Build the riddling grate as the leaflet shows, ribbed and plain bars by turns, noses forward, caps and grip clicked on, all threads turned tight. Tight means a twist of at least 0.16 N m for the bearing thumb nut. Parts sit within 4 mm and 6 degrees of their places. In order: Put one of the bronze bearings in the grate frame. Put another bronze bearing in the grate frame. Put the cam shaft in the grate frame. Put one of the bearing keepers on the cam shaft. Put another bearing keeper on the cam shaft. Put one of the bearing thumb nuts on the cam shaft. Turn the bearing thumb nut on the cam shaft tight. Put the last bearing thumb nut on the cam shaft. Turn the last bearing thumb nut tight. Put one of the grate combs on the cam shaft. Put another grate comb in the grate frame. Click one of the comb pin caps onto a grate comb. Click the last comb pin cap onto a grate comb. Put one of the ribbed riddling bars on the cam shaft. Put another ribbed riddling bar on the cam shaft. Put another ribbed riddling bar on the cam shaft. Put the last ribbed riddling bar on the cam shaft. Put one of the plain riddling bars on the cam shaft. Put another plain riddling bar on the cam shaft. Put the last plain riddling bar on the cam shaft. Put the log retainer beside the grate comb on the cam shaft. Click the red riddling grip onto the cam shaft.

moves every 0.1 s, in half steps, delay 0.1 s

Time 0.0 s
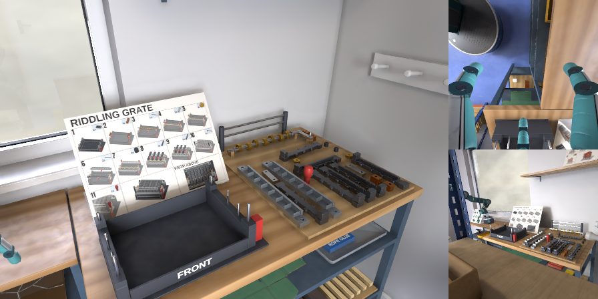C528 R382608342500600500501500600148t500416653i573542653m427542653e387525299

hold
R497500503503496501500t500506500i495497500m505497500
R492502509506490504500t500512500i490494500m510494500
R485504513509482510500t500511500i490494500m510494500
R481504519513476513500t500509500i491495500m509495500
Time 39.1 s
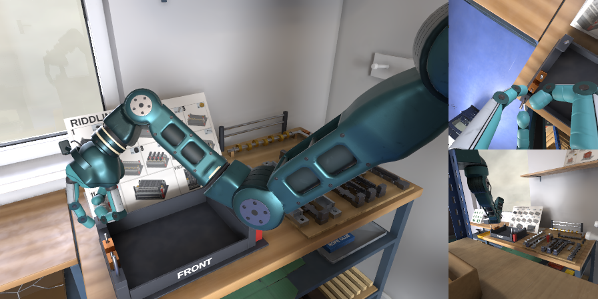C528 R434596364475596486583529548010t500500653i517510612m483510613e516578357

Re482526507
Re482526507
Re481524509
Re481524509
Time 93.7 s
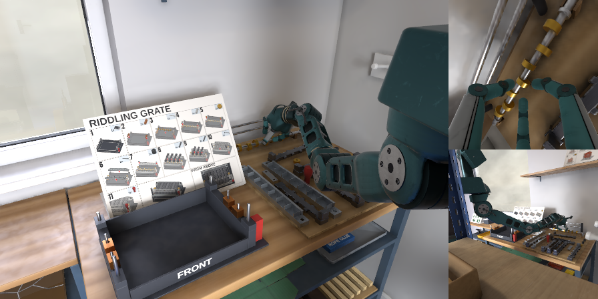C528 R541624513472582550540557428036t500474652i523513652m477513652e565596406

R493518510
R494516508
R494514508499500502500
R497512507
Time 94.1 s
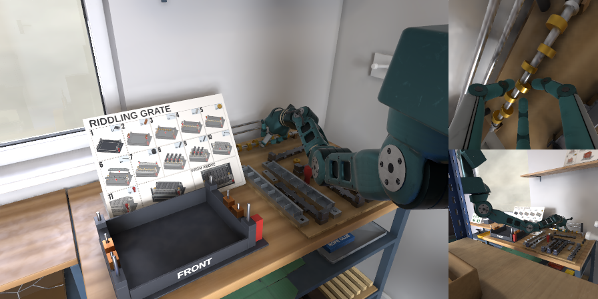C528 R539627515472582550540557428036t500474652i523513652m477513652e565594407

R498508506
R498508504
hold
hold
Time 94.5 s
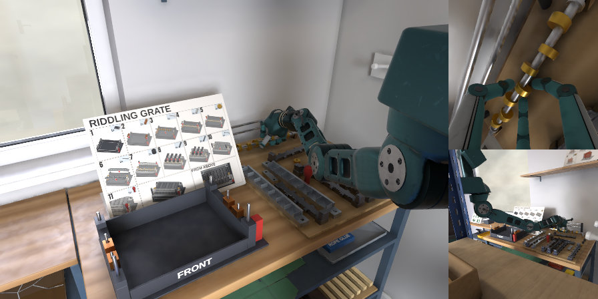C528 R539629516472582549540557428036t500474652i523513652m477513652e564592409

hold
R500500500
R499500502
R498502504503500499500
hold
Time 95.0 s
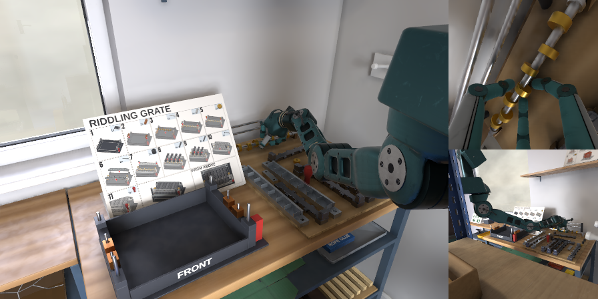C528 R539629516472582549540557428036t500474652i523513652m477513652e564591409

R499504502
R498504504
R498504504
R497504501
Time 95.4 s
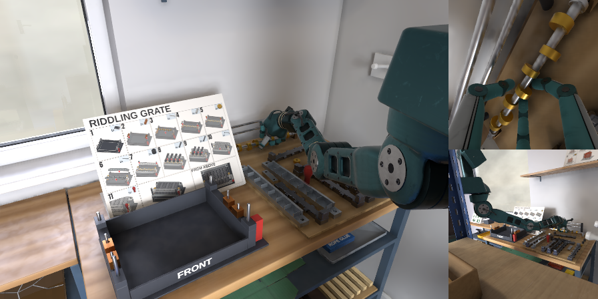C528 R538630517472582550540558429036t500474652i523513652m477513652e564591409

R499504502
R499504502
R499502502
hold
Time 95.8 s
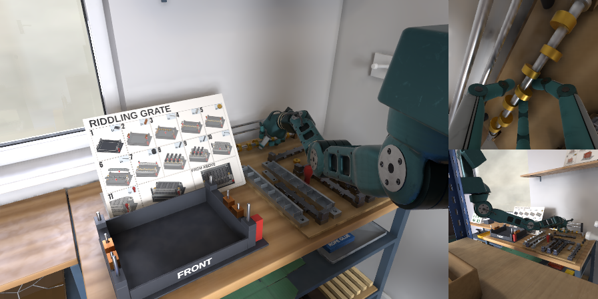C528 R538631517472582550540558429036t500474652i522513652m477513652e564590410

hold
Rt500502500i498499500m502499500
Rt500504500i496498500m503498500
Rt500504500
Rt500504500i496498500m503498500
Rt500504500i496498500m503498500
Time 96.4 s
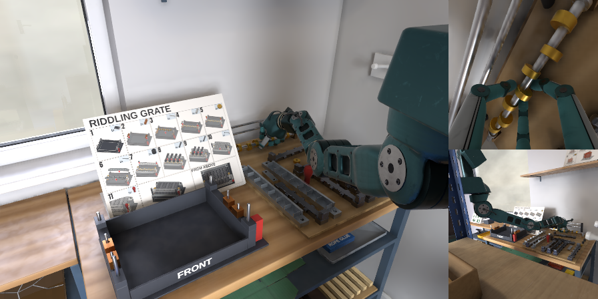C528 R538631517472582550540557429028t500478652i519511652m480511652e564589410

R500500500t500504500i496498500m504498500
Rt500499500m504498500
Rt500505498i493496497m506496497
Rt500515493i482490489m517490490
Rt500523488i474485482m525485482
Rt500521489i478487485m521488486
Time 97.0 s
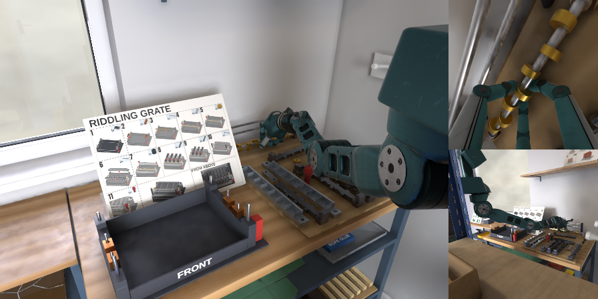C528 R538631517472582550540557429020t500479652i515508651m485509651e564589410

Ri480489487m518490488
Rt500521490i482489489m517490490
hold
hold
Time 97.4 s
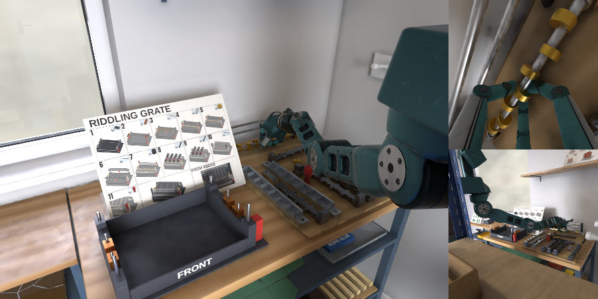C528 R538632517472582550540557429016t500480652i512507650m488507650e564589410

Rt500520490i482489489m516490490
Ri483490489m515491490
R500492500t500518491i485490490m514491491
R500490500i485490491m513491492
Rt500518492i486491491m513492492
Ri486491491m513492492
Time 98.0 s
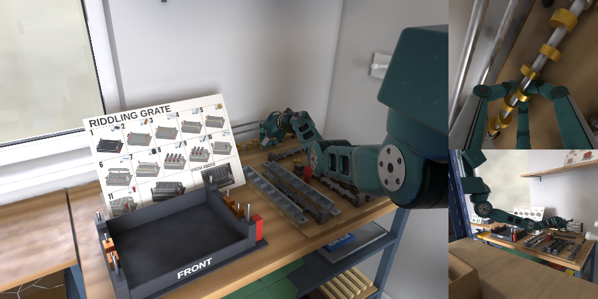C528 R538631517472582550540557428016t500480652i512507651m488507650e564589410

Rt500517492i486491491m512492492
Ri487491492m511492493
R500484500t500516492i488491492m511492493
R501472498i488491492m511492493
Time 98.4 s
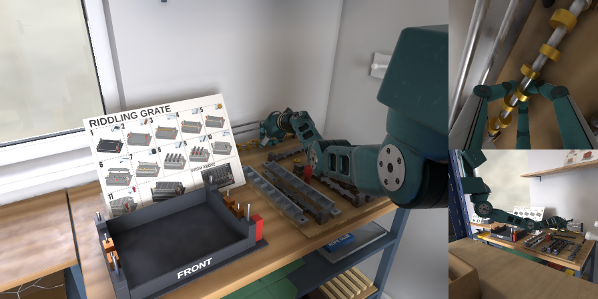C528 R538631517472582550540557429017t500479653i513507651m487507650e564589410

R509458495i488491492m510492493
R523450486500504500500i488491493m510492494
R545438471501506503500i488490492m510492494
R562436457501508503500i487490491m509493494
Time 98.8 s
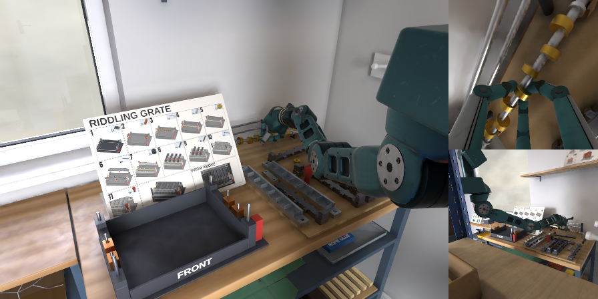C528 R540625517472582550539557428017t500479653i513508651m488507650e565591409

R570442439505508504500i488490491m509492494
R568454423509506508500i488490492m509492494
R542466407518504508500t500517492i487490491m510492494
R516472398526506505500i487489491m510492494
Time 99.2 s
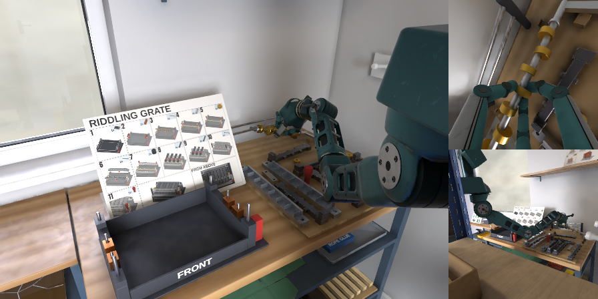C528 R552615505472579554533561428017t500480652i513508651m487507650e571604400

R486478392527504498500i486489490m510492494
R468480393525504493500i486489490m510492495
R455482396523500492500i486488490m508492495
R451490396524496495500i486488490m508492495
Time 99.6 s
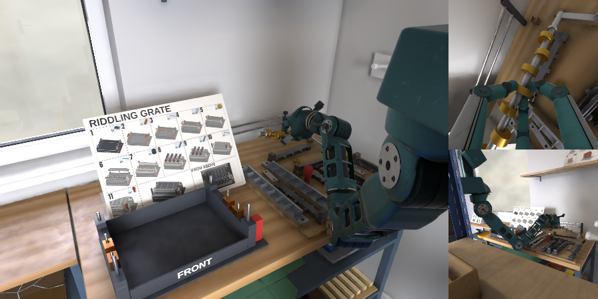C528 R552610485474569568531572438017t500480652i514508652m488507649e569621381

R447498399528492501500t500516492i487488490m508493495
R446504398532490507500t500515493i487488491m508493496
R451506401534488512500i487488491m508493496
R460502407535488515500i487488491m508493496
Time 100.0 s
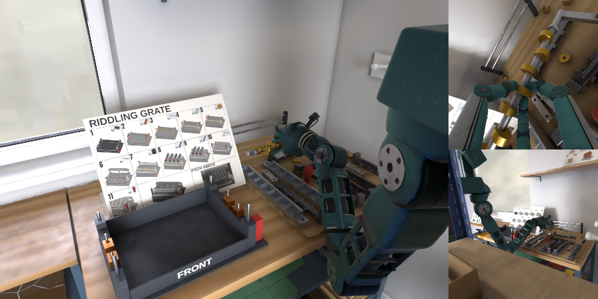C528 R541610465471555578533583454017t500480652i514508652m488507650e566632358

R469494419533492514500i487488491m508493496
R473486430529498513500i488488491m507493496
R472482434527504509500t500514493i488488491m507493496
R468482432524512504500i488488491m507494496
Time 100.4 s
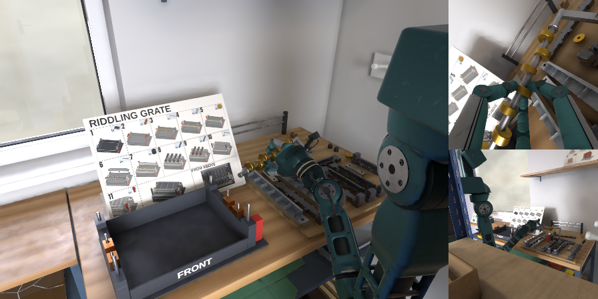C528 R533610448462533586526594476017t500480652i514508652m487507650e567635334

R464484432517516507500i488489491m507494496
R459484433506516511500i488488491m507494496
R460480437498516514500i488488491m507493496
R461476444492512514500t500515493i487487490m508493495
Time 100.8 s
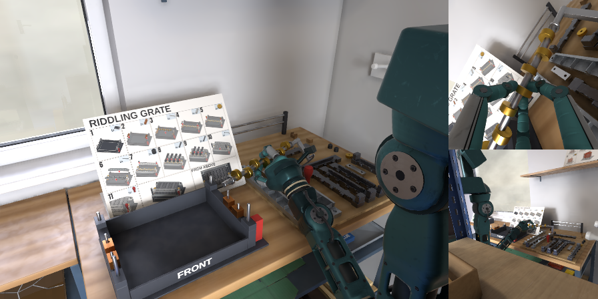C528 R526607434469521593518597484017t500480652i514508652m487507650e572634321

R464478456485508509500i486487490m509493495
R467482466482504501500i486487490m509492495
R460482467481500494500i486487490m509493495
R450482463478496491500i486487490m509493495
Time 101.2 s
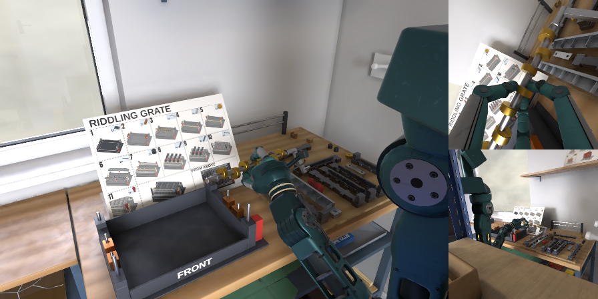C528 R518603425474528592509596473017t500480652i514508652m487507650e575634325

R431484457476492485500i486487490m509493495
R414486452473490482500i486487490m509493495
R407490447472488479500i486487490m508493496
R408492441472488479500i486487490m508493496
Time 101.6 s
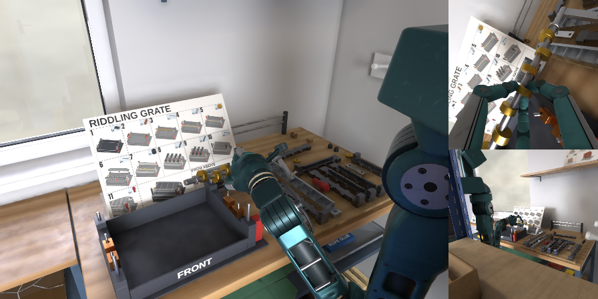C528 R504602416474547584519588456017t500481652i514508652m487507650e564635335

R414494433470488478500i486487490m508493496
R420494427469490480500i486487489m508494495
R428496424473492482500i487487489m508494495
R433498423475496483500i487487490m508494496
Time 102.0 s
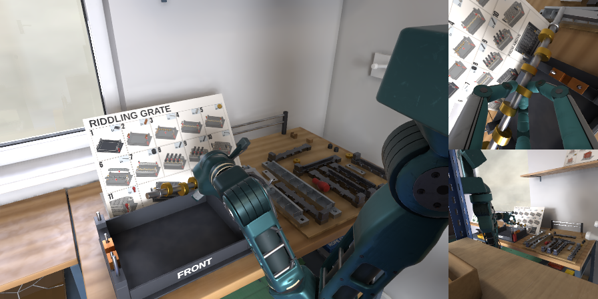C528 R486603402476568569535572440017t500480652i514508652m487507650e541631342

R445502431480500487500i487487490m507494496
R456508440486504492500i486487490m508494496
R472512458493504495500t501515493i486487489m508494496
R485512474497502497500t501515493i486487489m508494496
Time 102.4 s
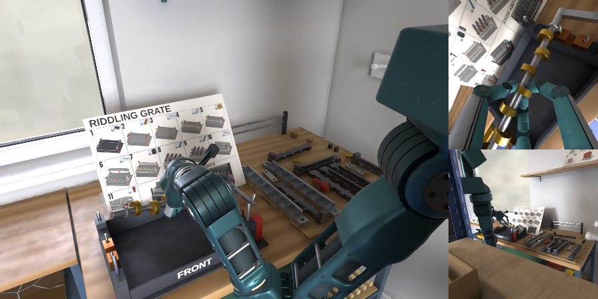C528 R474605387482580557542559430017t500480652i514508652m487507650e526625338

R495510487t501515493i486487489m509494495
Ri487487490m509494495
R501496498500502500500t501514494i487487490m509494495
R503494499i487488490m509494495
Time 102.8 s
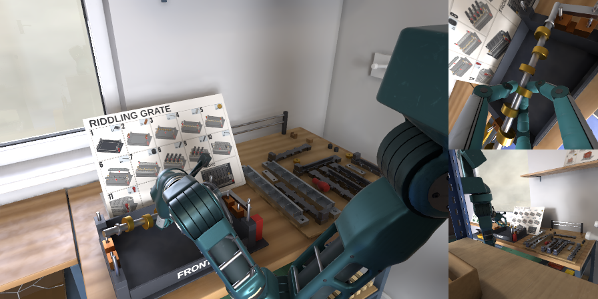C528 R471608384484581556542557430018t500481652i514508651m486508651e526625337

Rt501513494i487488491m509494495
R503496497500502500500i488488491m509494495
R502496496499504497500i488488491m509494495
R502496496500508496500i488488491m508494495
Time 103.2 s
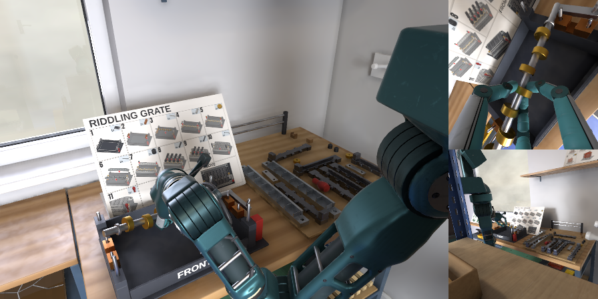C528 R471608384484581556543557430018t500481652i514508651m486508651e526625337

R501494498499510493500i488488491m509494495
R501496498499510491500i487488491m509494495
R500496496500510489500i487488490m510493494
R500496496500510489500i487488490m511493494
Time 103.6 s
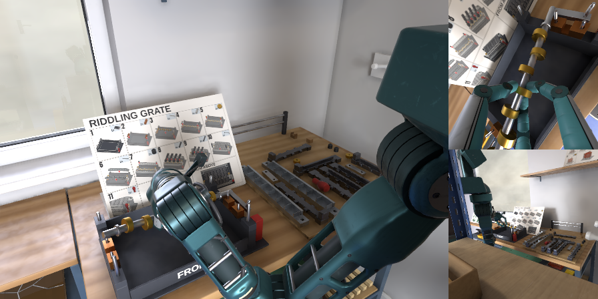C528 R471608384492582557542555428018t500481652i514508651m485509652e523624336

R502494496499510491500i487488490m511493494
R502494496499510491500i487488490m512492493
R502494496500510489500i486488490m513492493
R502496496500512489500t501513494i486488490
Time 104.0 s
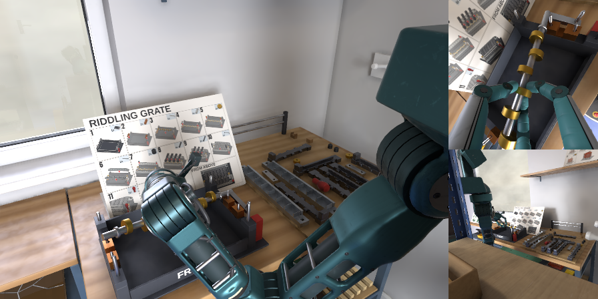C528 R471608384501582558542552426018t500481652i513508651m484509652e520622336

R502496496500512489500i486488489m514491492
R500496496500512489500i486488489
R502494494500512489500i487489490m514491492
R503494493499512491500i487489490
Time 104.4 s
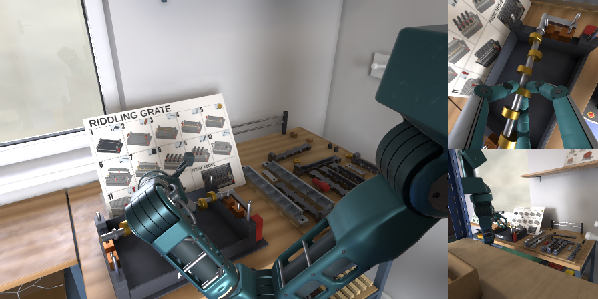C528 R471609385511581558542549424019t500481652i513507651m483510652e517620336

R503494493499514491500i488490490
R502496494499512491500i488490491m516490491
R502496494501510494500i489491492m518489491
Ri489492492m519488489
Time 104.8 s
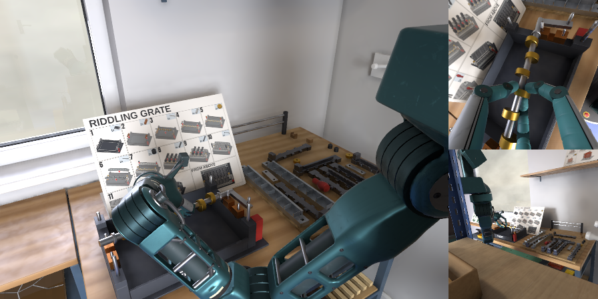C528 R471609384518580557541546422019t500482652i511506650m480511653e515618336

Ri489492492m520487489
hold
hold
R502496496499506497500t500511495i490494493m520487489
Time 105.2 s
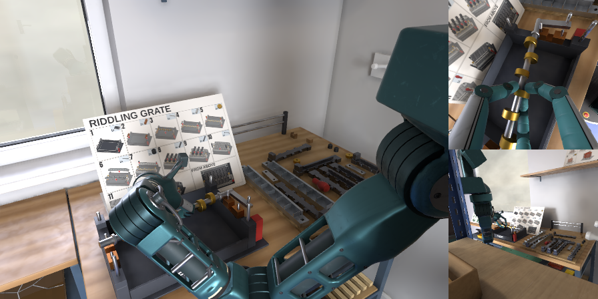C528 R471609384519580557541547421019t500482652i511506650m480512653e514618336

R503496497497508497500
R504496495498512495500i489495493m520487488
R504496495498512495500i490496494m521486488
R504496495498512495500t499510495i490497494m522486487
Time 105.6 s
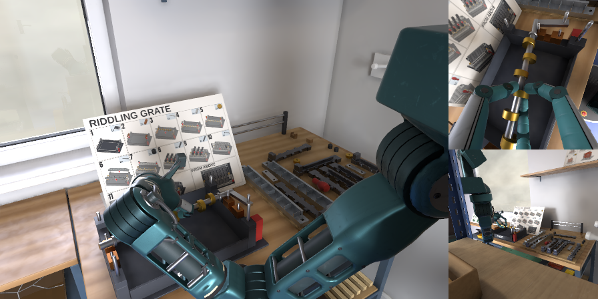C528 R471610384524580556539544420019t500483651i509505649m478513654e513617336

R504494500496512494500t499510496i492498496m523485487
R504506502497512492500t500505498i496498498m509495496
R503510503497512492500t500504499i496498499m506497498
R502506501498508495500t500492504i510506506m492505506
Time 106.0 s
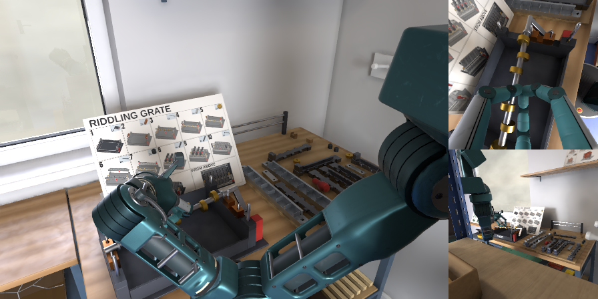C528 R472610384532579552535541416000t500491648i505503646m493504647e510614336

R500500500497504497500
Ri509505505
R500500500500500500500
hold
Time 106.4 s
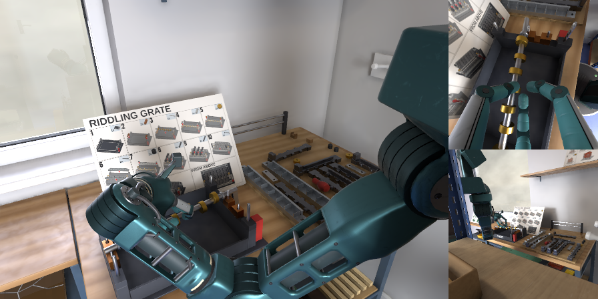C528 R473610384535579550533539414017t500483652i514508652m486508652e509613337

hold
hold
hold
hold
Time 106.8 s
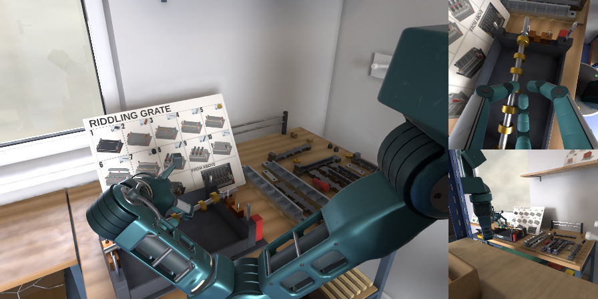C528 R472610384535579550533540414018t500483652i515508653m485509652e509613337

hold
hold
hold
hold
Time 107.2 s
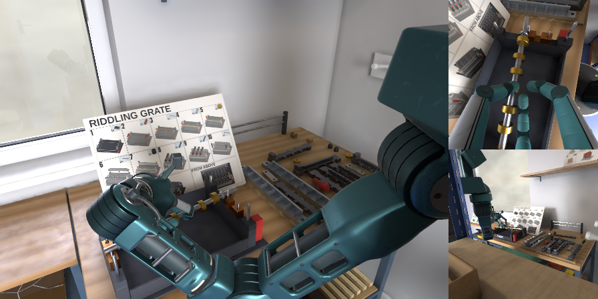C528 R472610384535579550533540414018t500483652i515508653m485509652e509613337

hold
hold
hold
R498492495
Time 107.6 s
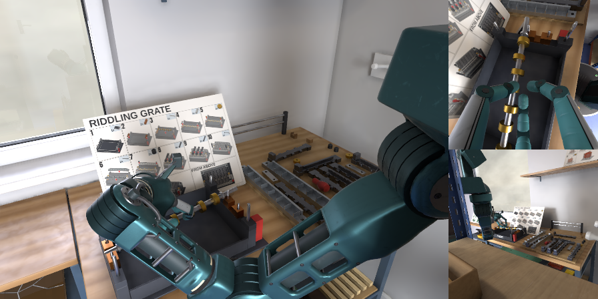C528 R473610384535579550533540414018t500483652i515508653m485509652e509613337

R495486491
R494488493
hold
hold
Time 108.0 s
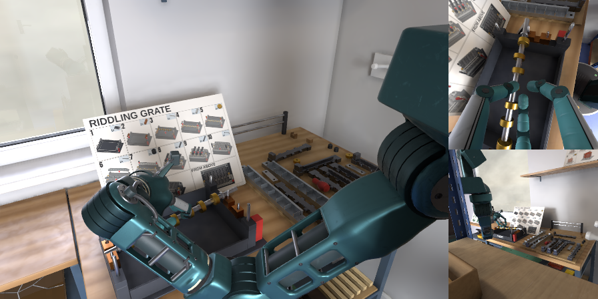C528 R472608383535579550533540415018t500483652i515508653m485509652e508612336

hold
hold
hold
R501504498
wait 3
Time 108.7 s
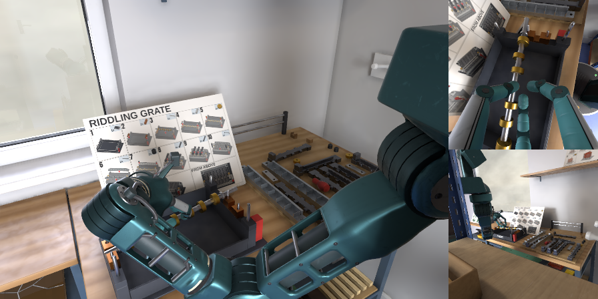C528 R472609382535579550533540414018t500483652i515508653m485509652e508612336

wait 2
R502502501e504496502
Re506494501
Re508490501
Re509488499
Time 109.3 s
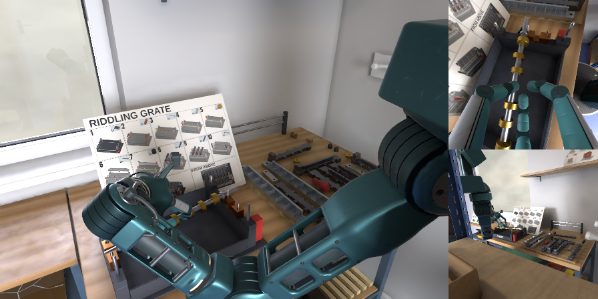C528 R472609383535579550533540414018t500483652i515508653m485509652e509612336

Re511486500
Re511484500
Re513482499
Re515478500
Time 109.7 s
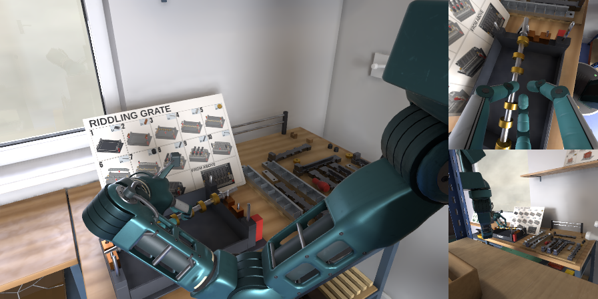C528 R472609383535579550533540414018t500483652i515508653m485509652e511609336

Re515476500
Re515474500
Re515472500
Re517470501
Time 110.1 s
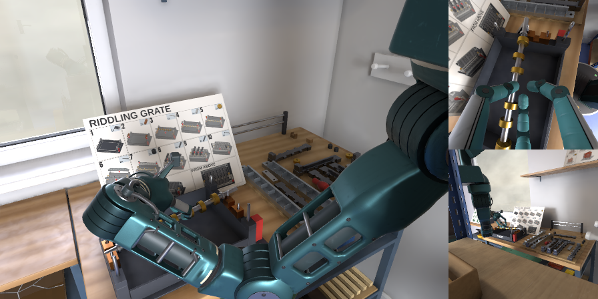C528 R472609383535579550533540414018t500483652i515508653m485509652e514604336

Re515468500
Re515468500
Re515468500
Re513466499
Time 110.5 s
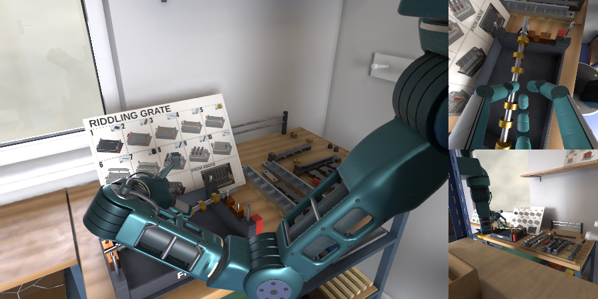C528 R472609383535579550533540414018t500483652i515509653m485509652e518598336

Re513464499
Re513462499
R500500500e511462500
Re511464500
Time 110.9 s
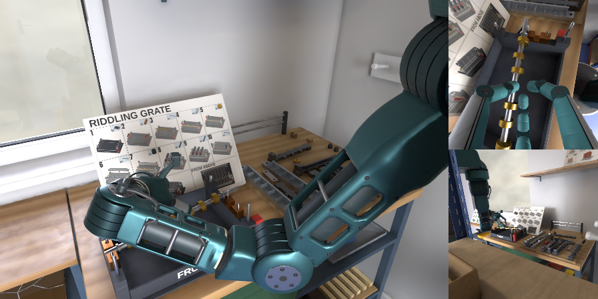C528 R472609383535579550533540414018t500483652i515509653m485509652e520590336

Re509464499
Re509462499
Re506460501
Re506460501
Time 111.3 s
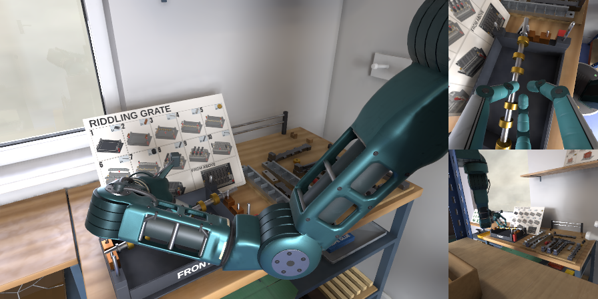C528 R472609383535579550533540414018t500483652i515509653m485509652e522583336

R500500500e504460500
Re503464499
Re502470501
Re502476501
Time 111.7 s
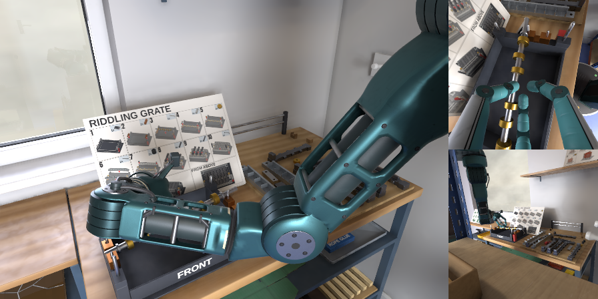C528 R472609383535579550533540414018t500483652i515509653m485509652e523574336

R500498500e500480500
Re500484500
hold
R500498500
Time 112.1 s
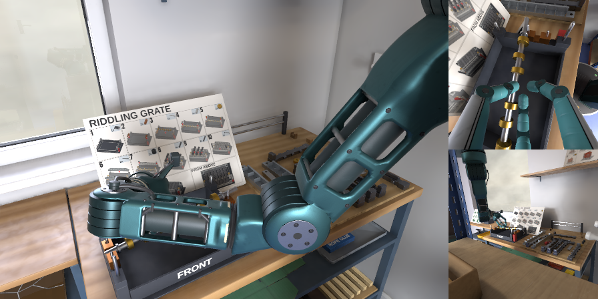C528 R472609383535579550533540414018t500483652i515509653m485509652e524570336

Re500494500
hold
hold
hold
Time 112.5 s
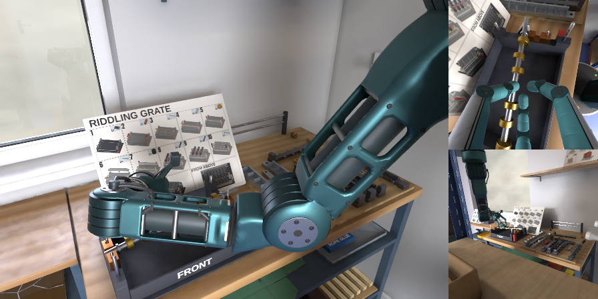C528 R472609383535579550533540414018t500483652i515509653m485509652e524569336

hold
R507496503505496504500t500496500i504502500m496502500
R517494507509490508500t500492500i507504500m493504500
R524496510516482513500
R528498512524476521500
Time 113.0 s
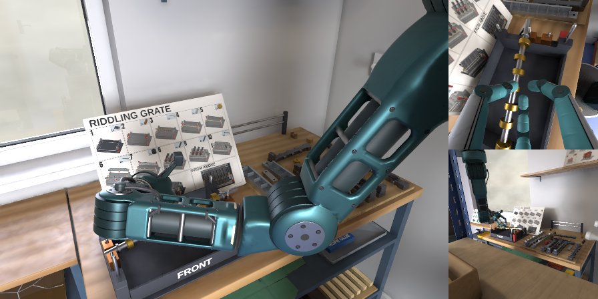C528 R473608383531578554535543417025t500479652i517510652m482510652e528571335

R533500514529470528500
R537500516533466534500
R539502517536462537500
R540502519536462537500
